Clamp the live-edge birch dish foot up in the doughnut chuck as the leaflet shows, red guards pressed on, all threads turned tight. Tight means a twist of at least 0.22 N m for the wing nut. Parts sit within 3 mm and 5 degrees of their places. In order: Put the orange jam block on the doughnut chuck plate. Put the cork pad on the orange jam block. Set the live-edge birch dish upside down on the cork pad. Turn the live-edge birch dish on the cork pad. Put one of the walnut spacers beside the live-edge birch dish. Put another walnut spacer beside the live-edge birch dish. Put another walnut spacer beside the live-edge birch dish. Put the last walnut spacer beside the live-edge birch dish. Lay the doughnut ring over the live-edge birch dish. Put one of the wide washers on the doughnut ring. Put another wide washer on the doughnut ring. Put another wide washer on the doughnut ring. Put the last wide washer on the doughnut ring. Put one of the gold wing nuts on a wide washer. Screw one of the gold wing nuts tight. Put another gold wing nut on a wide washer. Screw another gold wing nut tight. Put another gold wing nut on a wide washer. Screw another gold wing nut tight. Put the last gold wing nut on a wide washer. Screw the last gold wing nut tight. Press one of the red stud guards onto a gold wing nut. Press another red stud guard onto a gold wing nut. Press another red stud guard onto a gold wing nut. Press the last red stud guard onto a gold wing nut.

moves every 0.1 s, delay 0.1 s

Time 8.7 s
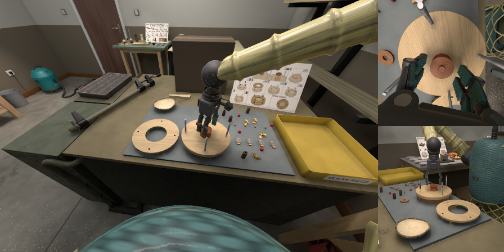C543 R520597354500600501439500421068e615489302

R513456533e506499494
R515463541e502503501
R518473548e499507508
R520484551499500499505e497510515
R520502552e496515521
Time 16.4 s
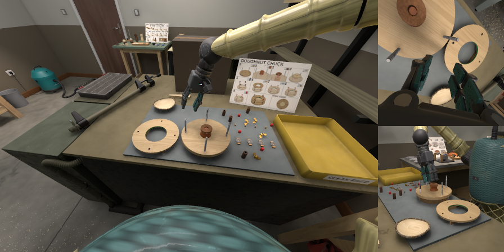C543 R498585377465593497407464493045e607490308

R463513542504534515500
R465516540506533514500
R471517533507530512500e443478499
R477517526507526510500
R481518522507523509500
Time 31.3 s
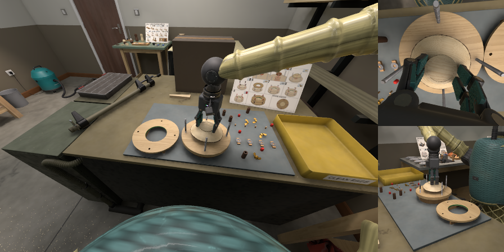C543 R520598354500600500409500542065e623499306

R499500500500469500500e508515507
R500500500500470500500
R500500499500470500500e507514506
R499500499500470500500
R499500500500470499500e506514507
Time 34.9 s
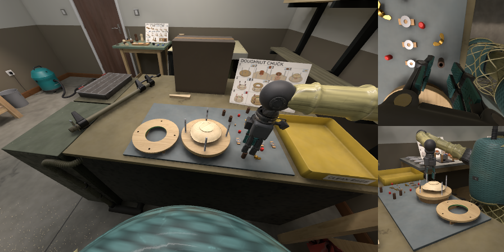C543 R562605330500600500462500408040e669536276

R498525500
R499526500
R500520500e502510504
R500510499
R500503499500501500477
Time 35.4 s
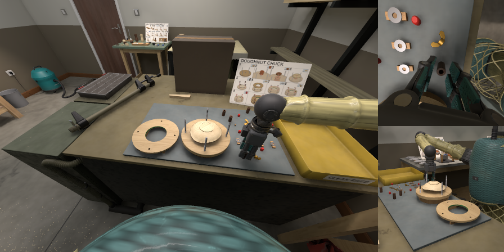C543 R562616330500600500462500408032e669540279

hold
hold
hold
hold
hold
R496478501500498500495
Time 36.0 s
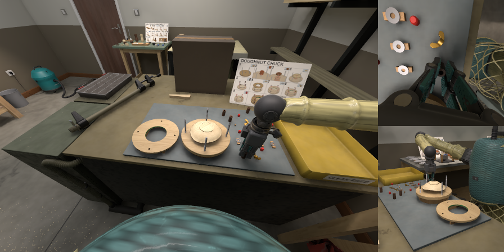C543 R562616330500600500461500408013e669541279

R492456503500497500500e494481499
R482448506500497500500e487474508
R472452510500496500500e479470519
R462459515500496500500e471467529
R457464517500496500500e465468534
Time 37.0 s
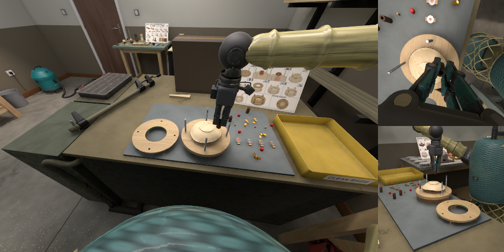C543 R527579343500600500474500403013e642514301

R447486520500496500500e453486533
R446490521501495501500e452489531
R448495520501495501500e454492528
R457502516501496501500e461497524
R468509512500497501500e471502519
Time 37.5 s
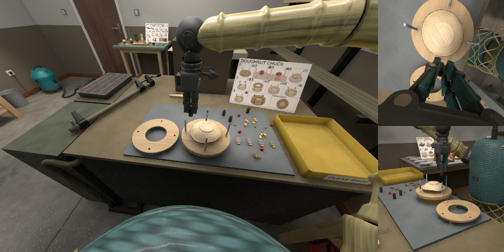C543 R499574354501600500483500402013e616506318

R478509509500497501500e481504514
R485507506e487503510
R491504503501499500500e493502505
R496502502e497501502
R498501501
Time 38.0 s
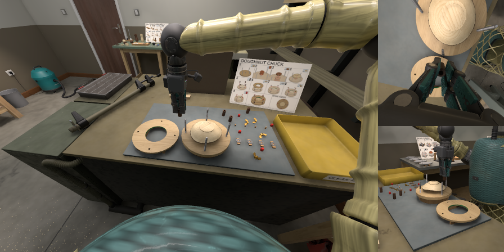C543 R490577358500600500486500401013e605507325

hold
hold
hold
R513503498
R523506496
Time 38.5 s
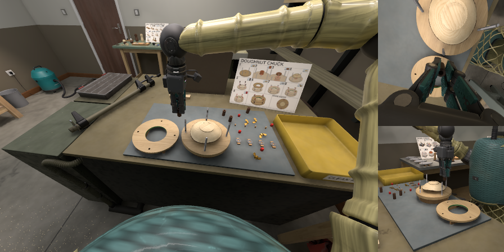C543 R490578358500600500486500401013e604507325

R518506497
R506507499
R499506500e501505503
R499504500
R501503500
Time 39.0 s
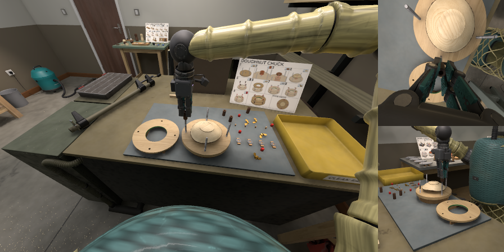C543 R496581357500600500486500401013e611509323

R499503500
R499503500
R500503500
hold
hold
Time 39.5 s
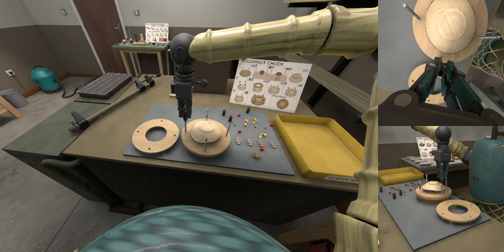C543 R496583357500600500486500401013e610510324

hold
R500511500
R500522500
R499526500e500512508
R499525500e500513509
R500525500
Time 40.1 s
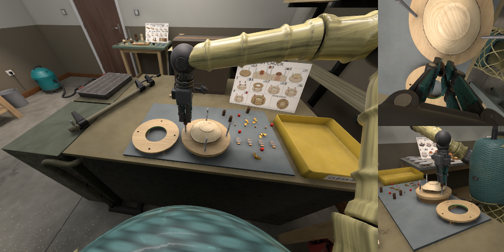C543 R496590357500600500486500401013e610513326

R500524500
R500521499
R500516500e501509505
R500508500e501507503
Re501502501
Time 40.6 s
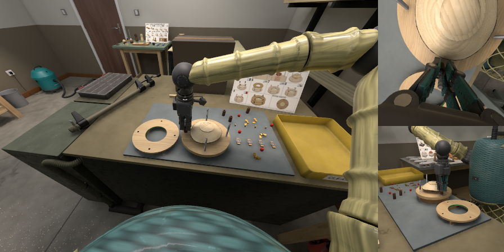C543 R496603357500600500486500401013e610518329

hold
hold
R500501500500500500512
hold
hold
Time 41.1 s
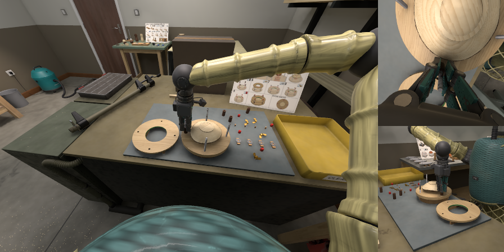C543 R496603357500600500486500401019e610519330

hold
hold
hold
R499480500
R500460501e503483488
R506451502500503500500e507483485
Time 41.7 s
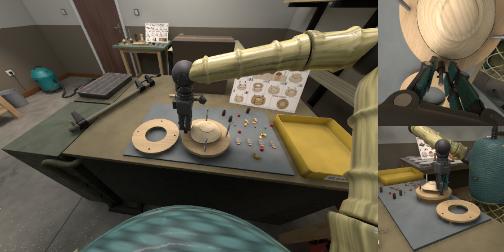C543 R496598357500600500486500401025e610517328

R514454506500506500504e512485483
R527464515500508500500e520490481
R539475522500509500506e527498481
R547487526499509500500e530504482
R550494527499509500503e530508483
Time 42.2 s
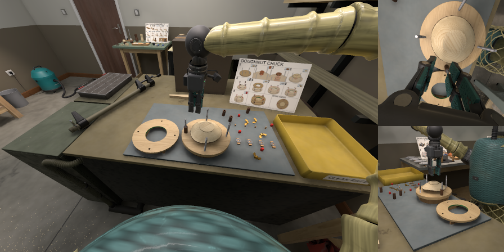C543 R509578364499600501474500404032e619511319

R550501527500509499500e528511485
R549505527500509499500e527512486
R549510527500508499500e524513488
R548514526501508499504e523514489
R546519525501509499500e521516491
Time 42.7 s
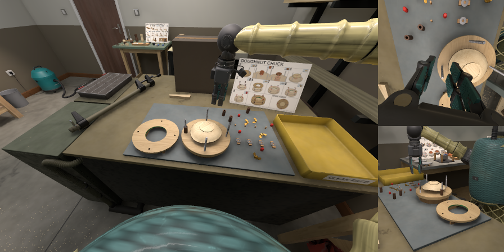C543 R536580379500600500459500409038e634517311

R544524524500509500500e518517493
R541531523500509500500e516519495
R536536520501509499500e514519497
R527541514501509499500e510518500
R517541509500508499500e507518503
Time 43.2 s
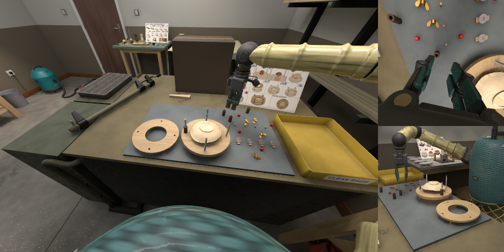C543 R558596391500600500444500417039e644527308

R507526505e503511503
R501509502501501500500e500502501
Re500499499
hold
hold
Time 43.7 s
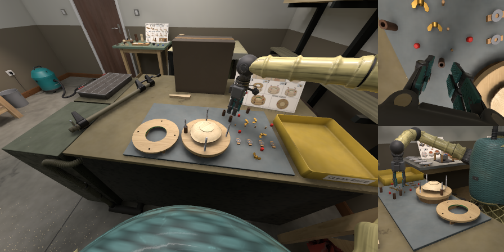C543 R562605393500600500439500421039e646531309

hold
R498513499500500500493
R497526499
R498528500e500511506
R499521500e501509504
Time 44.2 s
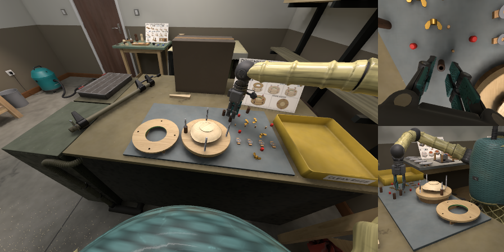C543 R561612393500600500439500421032e646533309

R500511500e501506502
R499503500500500500477
hold
hold
hold
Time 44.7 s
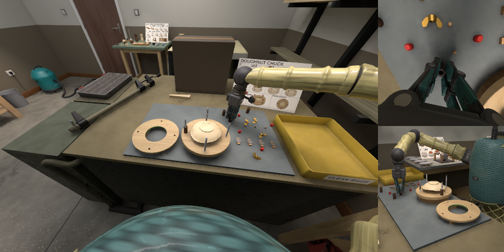C543 R561617393500600500439500421013e646536311

hold
hold
R498477497500498500500
R495455493500496500500e499481491
R487446484500493499500e499479490
R479452475500491499500e497479491
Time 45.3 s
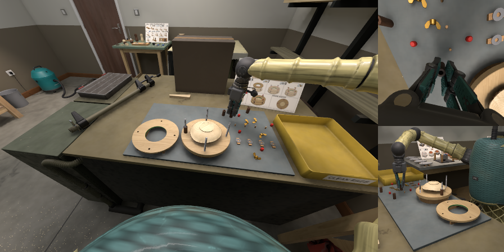C543 R559604391500600500442500418013e646532309

R473459469499491500500e496480492
R470464464499491500500e495481493
R467470460499491500500e494482495
R465474458499492500500e493483496
R464477457499492500500e491483497
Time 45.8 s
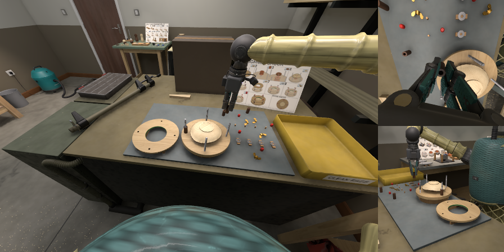C543 R544584372500600501457501410013e644521304

R464481456499491500500e489483499
R463484456499491500500e487483501
R462487455499492501500e485483502
R461491454499491501500e483484504
R462495455499491501500e481485507
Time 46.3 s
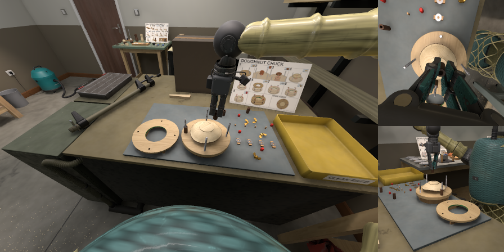C543 R525575348500600501472501404013e637511303

R469502463499492500500e483490508
R477508473499493500500e487495509
R484509481499494501500
R489507486499496501500
R493505491500497500500
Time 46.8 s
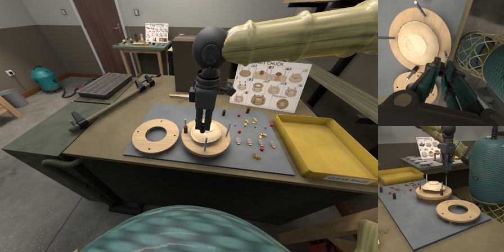C543 R512577332500600500485500401013e629506307

R496502496500498500500
R498501498
hold
hold
hold
R512502499
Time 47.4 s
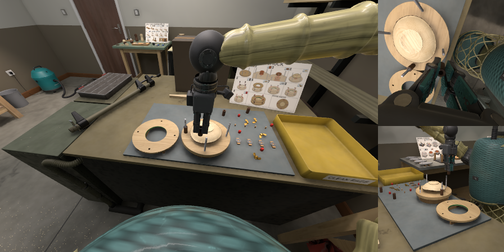C543 R510578330500600500487500401013e628505308

R522504498e522510488
R518505498e517510492
R506506499e505505499
R499506500
R499504500
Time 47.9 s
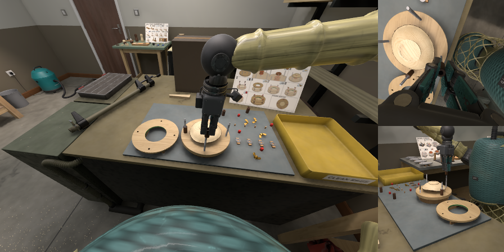C543 R517580329499600500487500401013e633508305

R500503500
R500503500
R499503500
R500503500
R500502500
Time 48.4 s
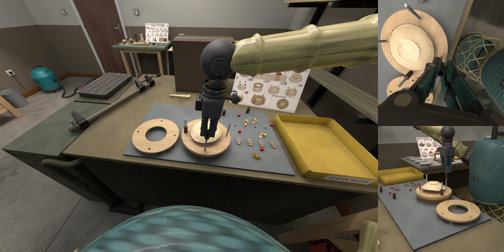C543 R517582329500600500487500401013e634509306

hold
hold
R499510500
R499521500
R500526500e500511510
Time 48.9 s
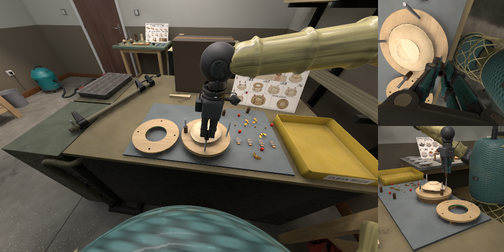C543 R517585330500600500487500401013e633509306

R500526500e501512510
R500525500e499510509
R500524500e499510508
R500520500
R499516500
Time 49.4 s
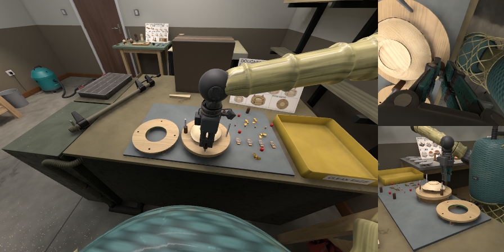C543 R517599330500600500487500401013e633515311

R499508500
hold
R500499499
hold
R500500500500500500511
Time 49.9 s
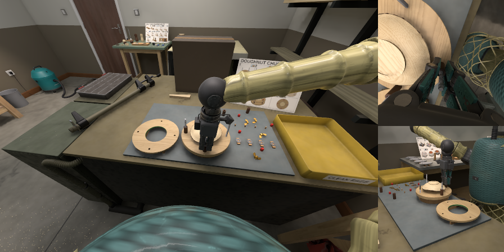C543 R517603329500600500487500401013e632516313

hold
hold
hold
hold
hold
R499481500e502494494
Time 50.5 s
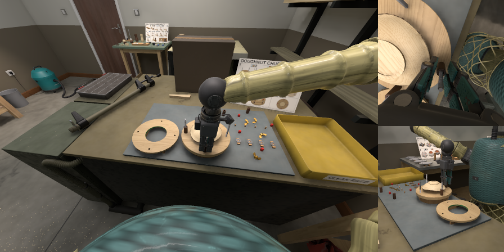C543 R517603329500600500487500401024e632516313

R500461501500501500503e503487487
R503453505500503500500e505484483
R507455513500505500500e505487484
R514465528500507500500e507495488
R520476541500508500504e508501492
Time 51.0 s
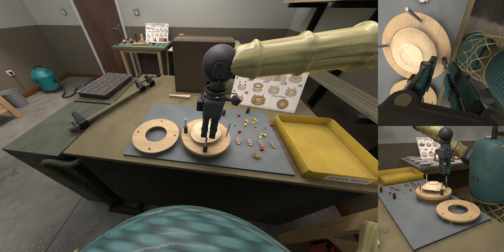C543 R519583334500600501482501402027e635511306

R523486548499508500500e507505497
R524493550500508499500e505506500
R525498550500508499500e504509503
R525502550500508499504e503511506
R525506551501508500500e501510507
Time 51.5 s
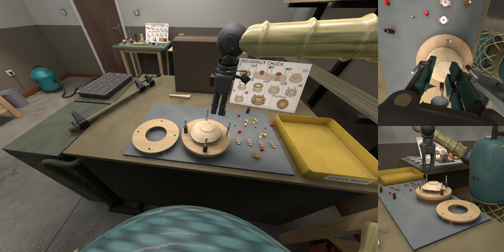C543 R531577360500600499467499406034e638513305

R525509550501508500500e500510508
R524512549501508499500e498511510
R524515549501508499504e496512512
R523520548501508499500e496513513
R523523546501508499500e496514514
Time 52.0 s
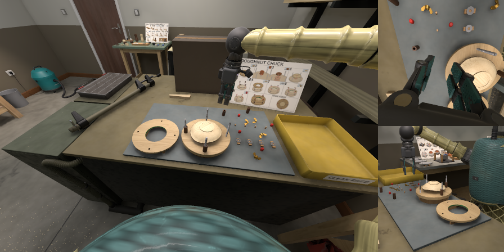C543 R544583386499600499453499411039e638520310

R521529542501508500500e495516515
R519535539501508500500e495518515
R514541529501508499500e497519513
R509540519501507499500e498517511
R504526509
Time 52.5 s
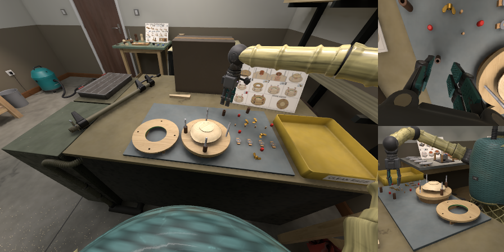C543 R554601406500600499441499419039e635529318

R501509502501502500500
hold
R500500500
hold
hold
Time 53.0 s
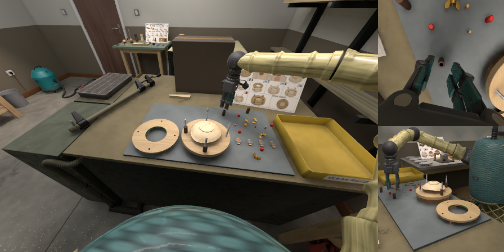C543 R554605407500600500439500421039e635531319

R499514499500500500492
R498527499
R498529500e501513505
R499521500e501511504
R499510500e501506502
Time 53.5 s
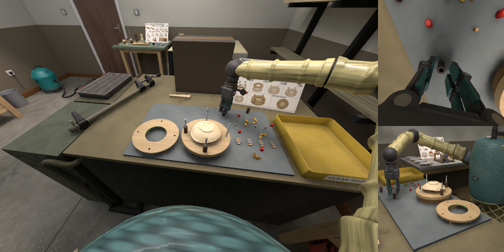C543 R554615407500600500439499421031e635535321

R499503500501499500477
hold
R500499499500500500500
hold
hold
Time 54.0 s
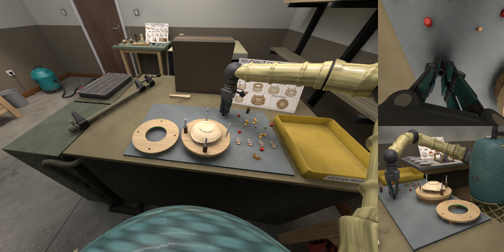C543 R554617407500600500439500421013e635536321

hold
R498478499500498500500
R496456497500495500500e497482494
R489445492500491499500e496479493
R483449487500489499500e494479494
R476453483500489500500e492479495
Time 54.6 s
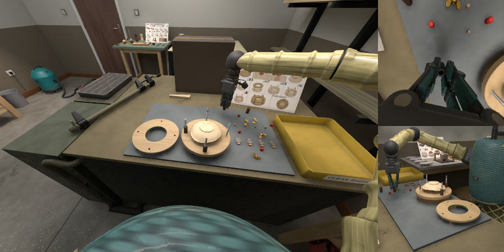C543 R552602406500600500445500416013e634530319

R470457477499489500500e490480497
R465462474499488500500e488480499
R462468472499488500500e487482500
R459475469499488500500e485485502
R458481469500488500500e484486503
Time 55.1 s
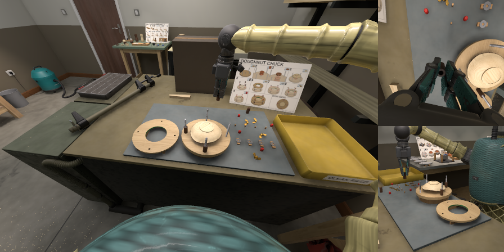C543 R536580393500600500465500406013e629519317

R465494474500489500500e487493505
R473505480499490500500
R483509488499492501500
R488506491500494501500
R492503494
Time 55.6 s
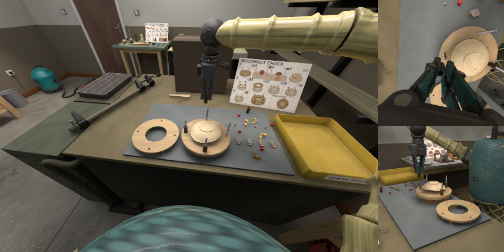C543 R519577381500600500484500401013e622515319

R495502496500498500500
hold
hold
hold
R511502498
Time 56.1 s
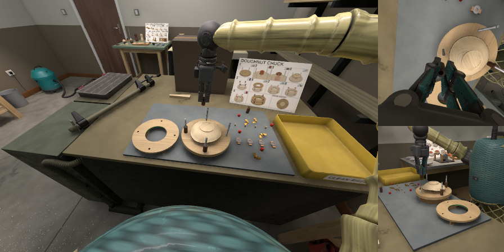C543 R517578379500600500487500401013e622515320

R522505497e518507491
R518506497e515508494
R506507499e505505500
R498506500
R498504500
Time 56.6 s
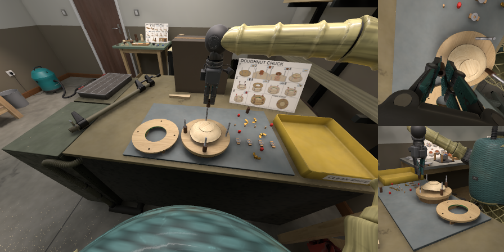C543 R523580378499600500487500401013e627518318

R501503500
R500503500
R499502500
R499502500
R500502500
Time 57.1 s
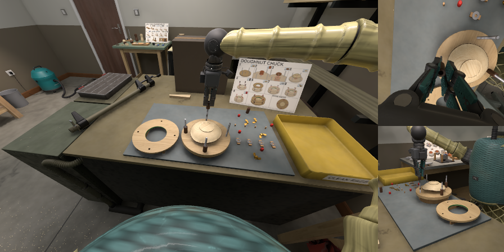C543 R523582378500600500487500401013e627518318

hold
hold
hold
R500510500
R500521500
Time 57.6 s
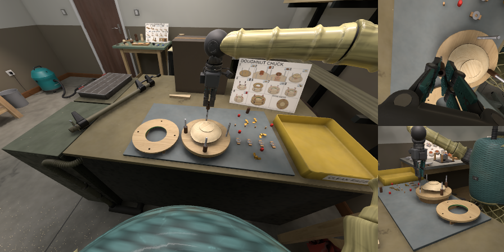C543 R523583378500600500487500401013e627518318

R500526500e502512506
R499526500e502513506
R500526500e502512505
R500524500e501511505
R500520500e501509504
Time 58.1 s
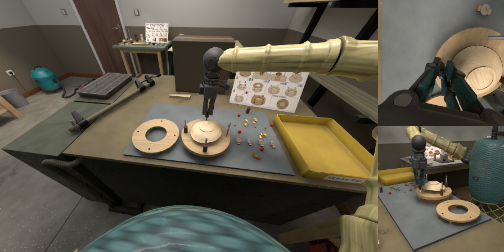C543 R523597378500600500487500401013e628524321

R500516500e500506503
R499508499e500503502
hold
R500500500
R500500500
